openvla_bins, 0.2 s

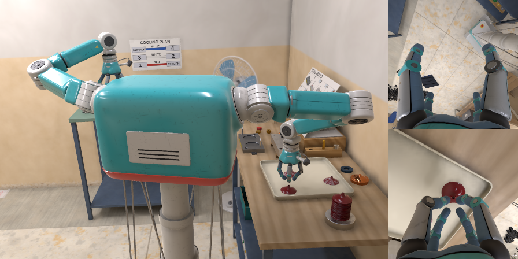R 386 195 1448, 5 93 37, -96 -6 29, 20, tips 0 -17 123, 16 0 123, 0 16 123, -17 0 123. L -351 -171 1561, 5 93 37, 98 4 -21, 126, tips 0 73 123, 73 0 123, 0 -73 123, -73 0 123. Base. Camera 796, -5 -93 -37

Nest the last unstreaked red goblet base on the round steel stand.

128 146 135 128 128 128 41 128 128 128 128 128 128 128 128 128 128 128 128 128 128 128 128 128 128 255 128 128 128 128 128 128 128 128 128 128 128 128 128 128 128
